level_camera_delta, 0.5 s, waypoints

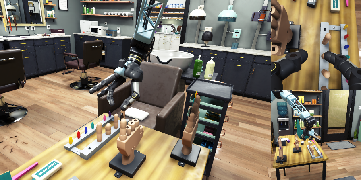R -53 318 650, -30 82 -49, -87 -2 49, 31, tips 0 -28 176, 30 123 158, 0 26 178, -30 123 158. Base. Camera 493, 2 37 93, 100 -5 0

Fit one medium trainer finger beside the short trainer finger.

R488576561499499497501t500500500i500503498m500500500r500503498 B500500500
